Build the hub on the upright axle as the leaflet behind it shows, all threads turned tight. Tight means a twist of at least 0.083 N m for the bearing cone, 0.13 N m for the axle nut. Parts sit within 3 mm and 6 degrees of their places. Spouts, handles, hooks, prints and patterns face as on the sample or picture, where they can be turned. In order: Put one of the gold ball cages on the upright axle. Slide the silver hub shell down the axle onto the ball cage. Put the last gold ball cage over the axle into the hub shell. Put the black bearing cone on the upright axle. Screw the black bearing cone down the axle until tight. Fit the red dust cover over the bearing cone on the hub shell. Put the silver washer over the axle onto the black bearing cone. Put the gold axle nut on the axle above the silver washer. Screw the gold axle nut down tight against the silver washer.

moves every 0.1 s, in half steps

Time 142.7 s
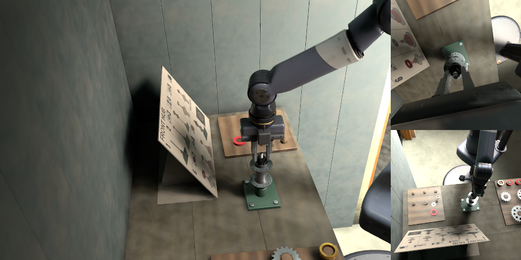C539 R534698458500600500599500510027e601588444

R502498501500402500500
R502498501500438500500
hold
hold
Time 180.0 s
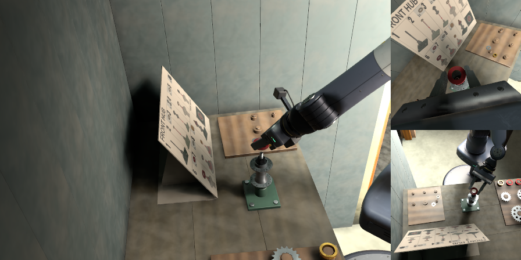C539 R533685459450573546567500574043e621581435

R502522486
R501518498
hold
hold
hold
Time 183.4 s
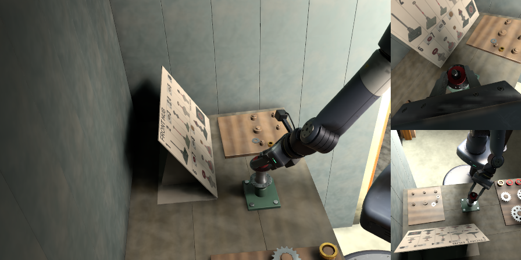C539 R533700459447571548567500574043e606586434

hold
hold
R501524503
R501512503
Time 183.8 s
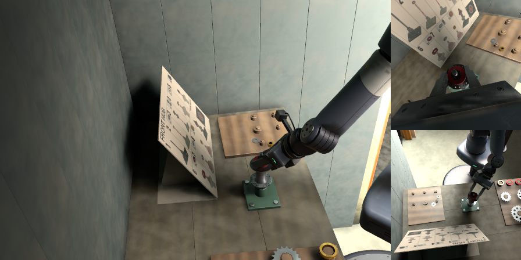C539 R533700459448571547567500574042e606586434

R501506503
R502502501
hold
hold
hold
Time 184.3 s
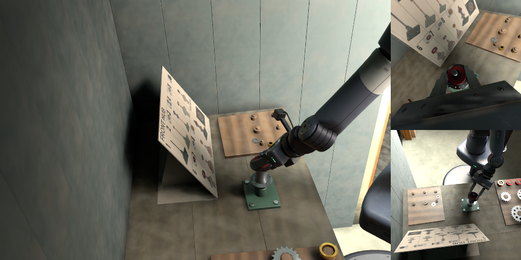C539 R533700459449573546567500574042e607585434

R502498501
hold
R501496503
hold
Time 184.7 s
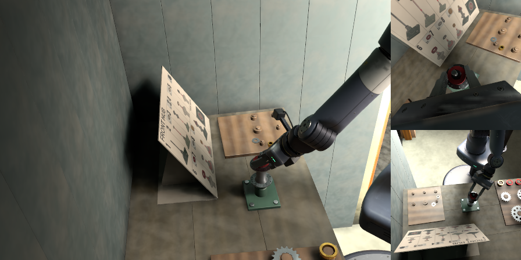C539 R533700459450574545567500574042e608585434

hold
hold
R502498501500500500500
hold
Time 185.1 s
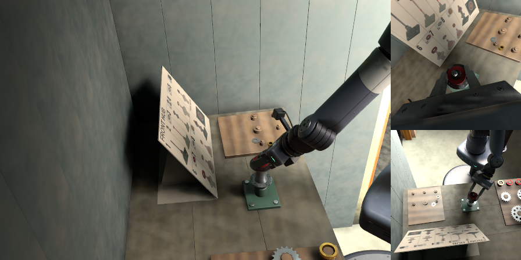C539 R533700459450574545567500574042e608585434

hold
hold
R502498501500500500512
hold
hold
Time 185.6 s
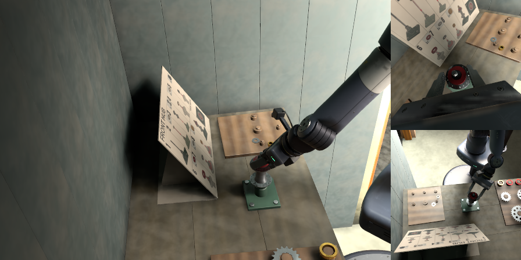C539 R533700459450574545567500574054e608585434

hold
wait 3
R502484501499500502500
R502464501
R502440501
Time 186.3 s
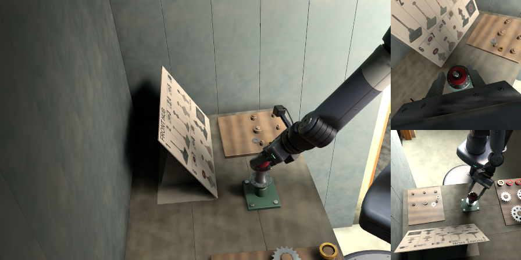C539 R533696459449573545567500574054e611584434

R503428505498502499481
R506454527494508494500
R507496550489514488500
R507524565484520484500
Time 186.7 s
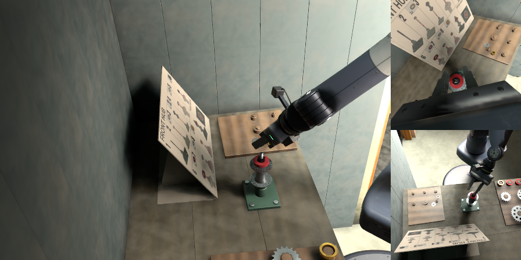C539 R533687464455578544571501570035e619581436

R509538572481522481500
R510544574480524483500
R509544572479524485500
R510544570479524485500
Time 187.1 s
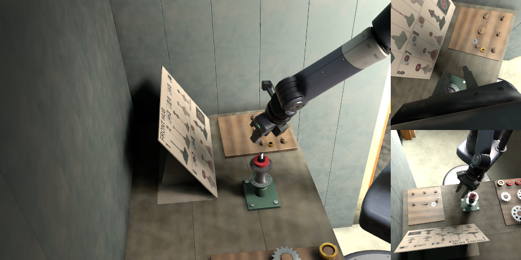C539 R535696480473589538583501556035e609585444

R509544572478522485500
R509544572477522487500
R509542572476524488500
R508542569476524490500
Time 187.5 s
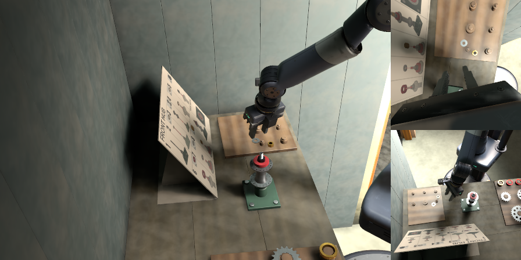C539 R536706496489596524591500541035e599591455

R508542569476524490500
R508542569475524492500
R506540567477524493500
R506536554480520496500
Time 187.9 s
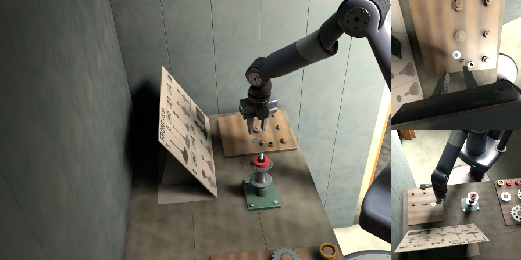C539 R538716511498600507597500523035e591602470

R504536541484514497500
R503534524492508498500
R501530509
R502516501
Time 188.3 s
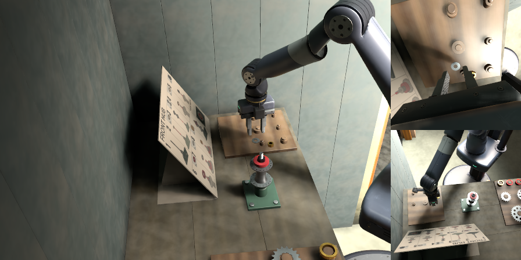C539 R538723517500600499599500516035e588609478

hold
hold
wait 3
R503500499
R503498497
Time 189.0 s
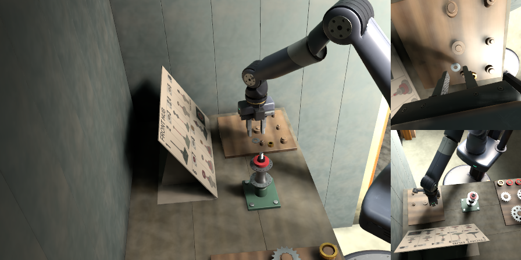C539 R538724517500600500599500516035e587609478

R503498497
hold
hold
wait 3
R500510500
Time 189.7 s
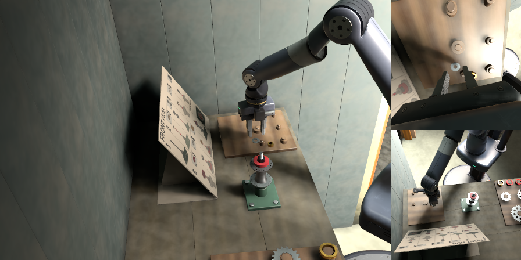C539 R538724517500600500599500516035e587609478

R500520500
R500524500
R500522500
R502520501
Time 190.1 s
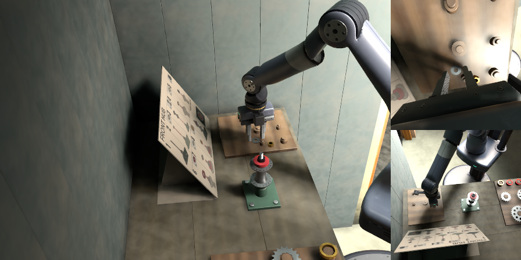C539 R538730517500600499599500516035e585612479

R503516499
R503510499
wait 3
R502500501
R502502501
R502498501
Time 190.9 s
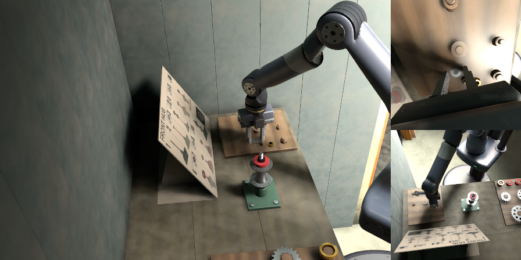C539 R538732517500600500599500516035e585613480

hold
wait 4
R501498498500500500487
hold
R503498499499500502500
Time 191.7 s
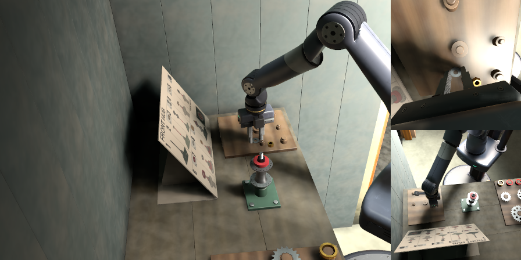C539 R538732517500600499599500516026e584613480

hold
hold
hold
R502486501
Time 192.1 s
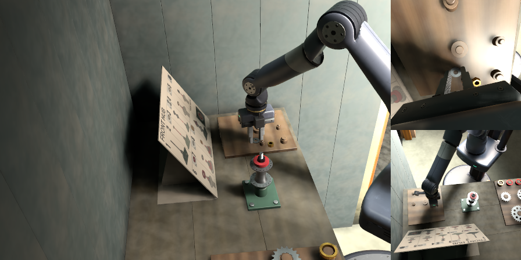C539 R538731517499600499599501516025e585613480

R502472501
R503456499
R503444499
R502424494
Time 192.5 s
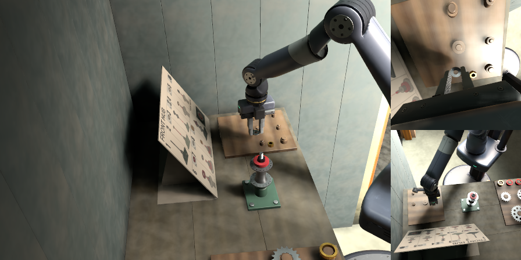C539 R538721517499600499599501516025e588608477

R500412485
R500416460500496500500
R497428434500490500500
R497442417500486500500
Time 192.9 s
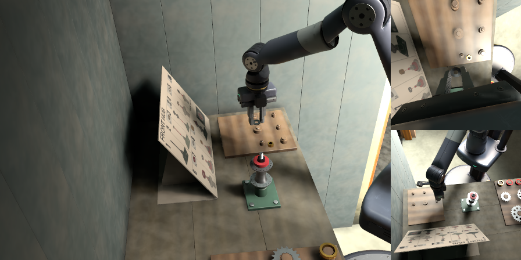C539 R537704506499600500598501521025e594598468

R496454411500484500500
R497462409498484499500
R496464405498484499500
R494466404500484500500
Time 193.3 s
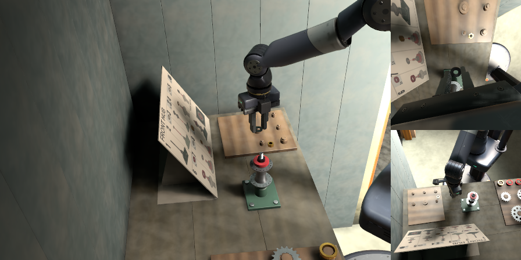C539 R536695486500600500594501533025e599591456

R496466405500484500500
R496466405498486499500
R495468408498486499500
R496474419500486500500
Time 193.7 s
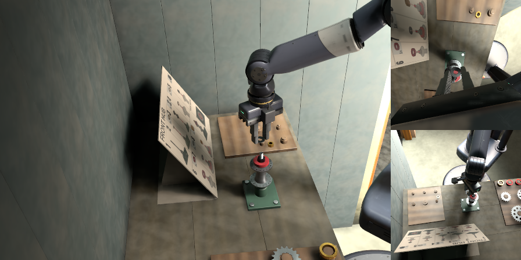C539 R534688465500600500590500544025e604587447

R499486430498488499500
R500506458
R500522485
R501516498
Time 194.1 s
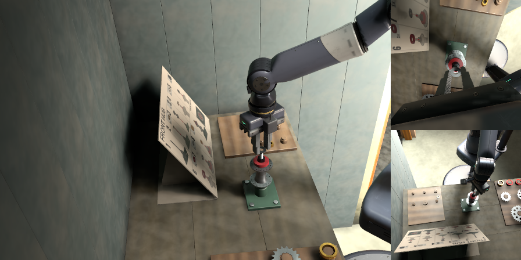C539 R534690457501600499588500547025e604587443

hold
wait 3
R501500503
hold
hold
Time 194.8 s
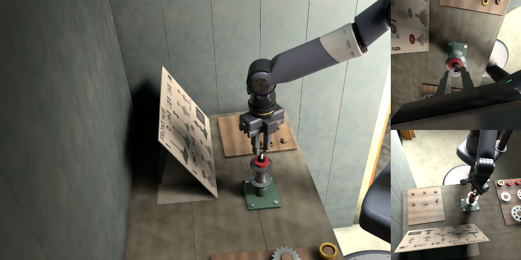C539 R534690457500600499588500547025e604587443

hold
R504500501
R504504501
R502508501
R502510501
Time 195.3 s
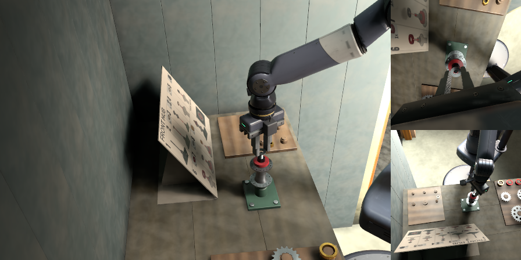C539 R534692458500600499588500547025e604587443

R504510501
R504510501
R502510501
R501510503
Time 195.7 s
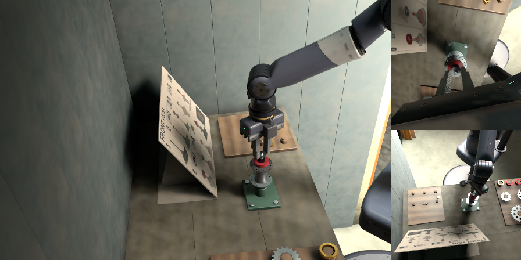C539 R534694458500600499588500547025e602588444

R502510501
R502508501
R502508501
R502508501
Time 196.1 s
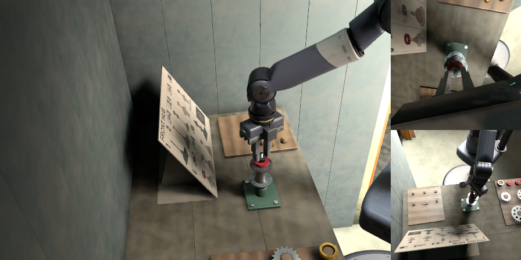C539 R534697458500600499588500547025e601588444

R502506501
hold
R502498501
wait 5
R502500501500500500508
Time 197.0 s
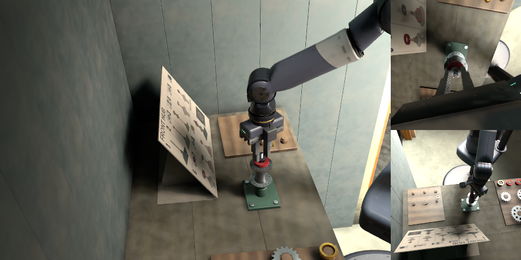C539 R534697458500600499588500547025e601588444

hold
hold
hold
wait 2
R502482501
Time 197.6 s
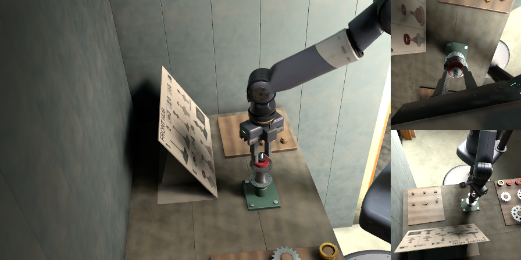C539 R534697458501600499588500547033e601588444

R503464503500500500494
R505452510501504503500
R507454517500512500500
R509472519500522500500
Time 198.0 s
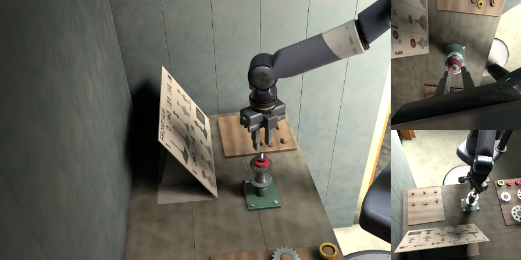C539 R535687460500600499591500541027e606586444

R507494519500532500500
R508506521500536500500
R507508523500538500500
R509510524500538500500
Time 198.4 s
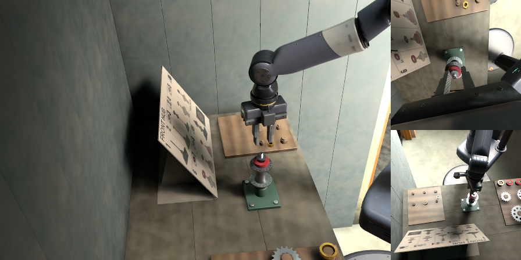C539 R536688465500600499599500515027e606586445

R509512524500536500500
R511514526500536500500
R510514528500538500500
R511512526500536500500
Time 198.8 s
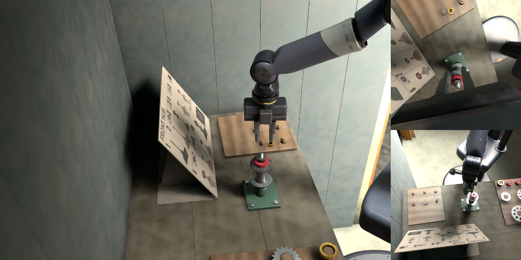C539 R538692470500600499599500486027e605587448

R509512526500536500500
R509512526502536501500
R509512526502536501500
R511512526500538500500
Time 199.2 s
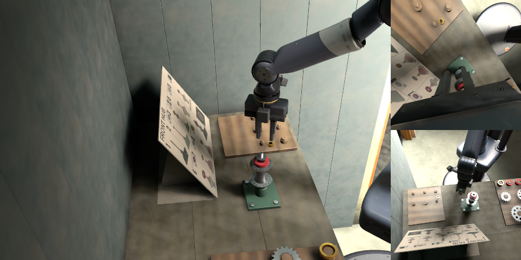C539 R539695476500600500591500459027e604587450

R511512526499536502500
R509512526499536502500
R509512526500536500500
R510512528500538500500
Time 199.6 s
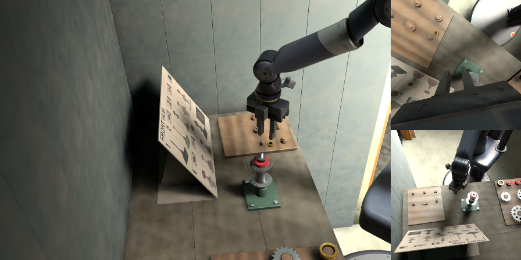C539 R541698482499600500576500435027e603588453

R511512526500536500500
R511514526500536500500
R509512526500536500500
R509510526500536500500
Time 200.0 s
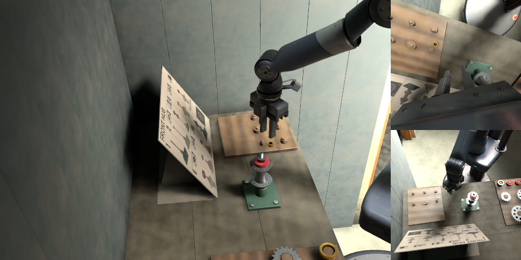C539 R543700488499600500555500417027e602590456

R509512526500538500500
R511514526500538500500
R511512526502536501500
R509512526502536501500
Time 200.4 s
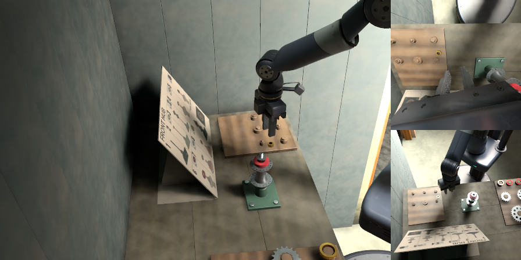C539 R545703493499600500529501404027e601591459

R509512526500536500500
R509512526500538500500
R509512524500536500500
R509512524500536500500
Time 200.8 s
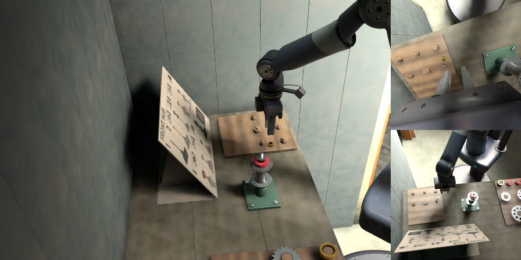C539 R546706499500600500501500400027e600593462

R509512524500536500500
R510512522500536500500
R509512519500538500500
R507512519502536501500
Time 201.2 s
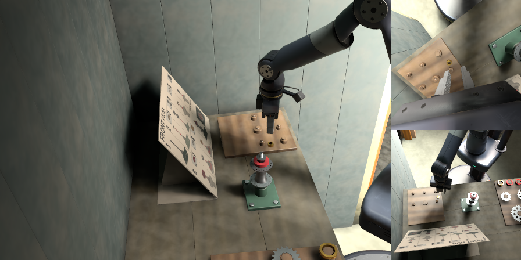C539 R548709504500600500473500404027e599594466

R507512519502536501500
R507512517499534502500
R507516517499528502500
R507534517500516500500
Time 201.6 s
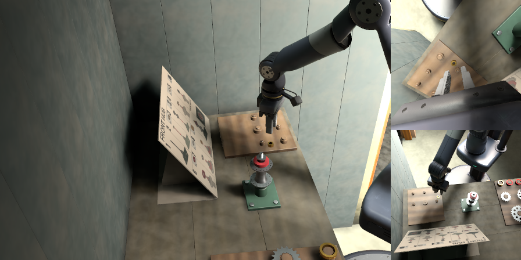C539 R549713508499600501452500412027e598596468

R507550517
R505548512
R503538503
R503520499
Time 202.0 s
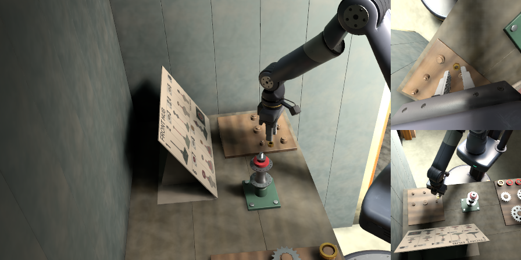C539 R550723510500600500451500413027e594601473

hold
hold
hold
hold
hold
hold
R501500498
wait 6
R502510501
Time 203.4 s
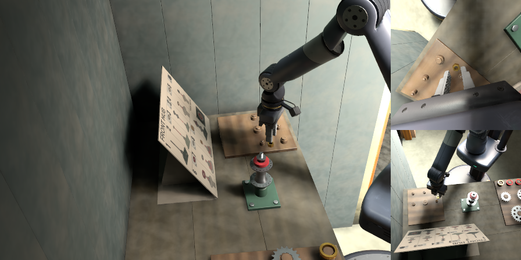C539 R549723509500600501451500413027e594601473

R502520501
R501524498
R501524498
R503522499
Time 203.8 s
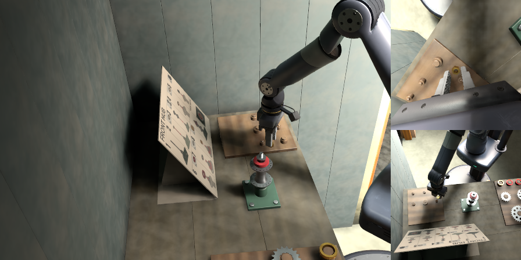C539 R549729509500600501451500413027e591604475

R502516501
hold
hold
R502500501500500500486
